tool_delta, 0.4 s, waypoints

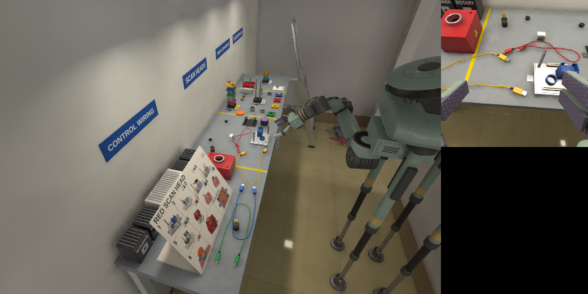R 250 665 995, -74 64 19, 25 0 97, 120. Base. Camera 1672, -3 61 79, 100 5 0

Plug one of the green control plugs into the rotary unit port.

R563380597511509492500
